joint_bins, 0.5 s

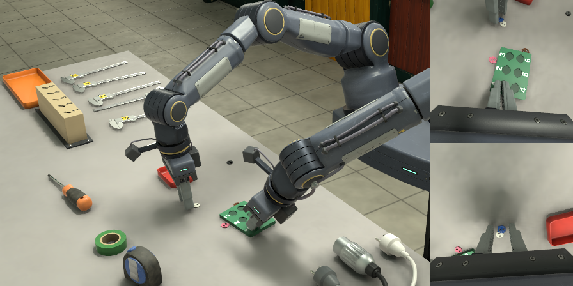R joints -5 68 -3 41 -15 78 28, 647 -161 20, -10 4 -99, -33 -95 0, 27. L joints 6 60 23 72 -7 46 -70, 599 10 24, 6 -57 -82, -99 -16 4, 3. Torso joints 502. Camera 1312 895 805, -51 -72 -46, -79 61 -6

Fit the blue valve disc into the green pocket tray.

129 131 128 128 128 125 127 64 128 127 128 128 128 129 128 16 128
